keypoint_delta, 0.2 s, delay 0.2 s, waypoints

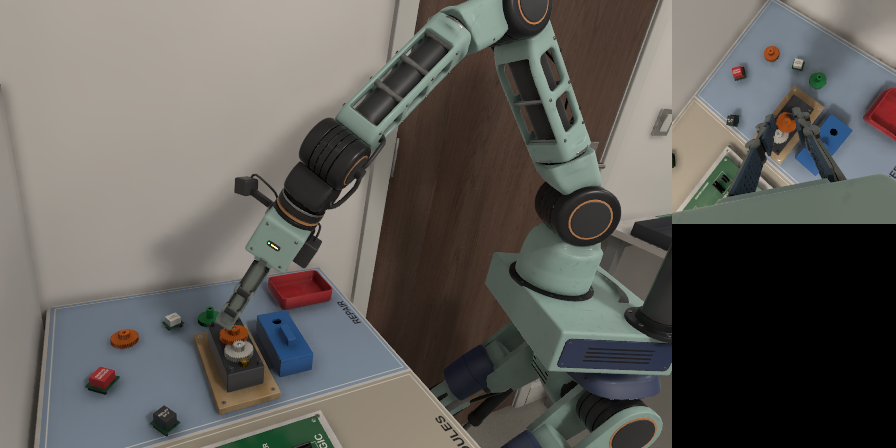R -105 394 560, -43 90 8, 18 0 98, 32. Camera 504, 5 40 92, 99 -11 0

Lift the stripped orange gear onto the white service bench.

R500522500500500500500500500
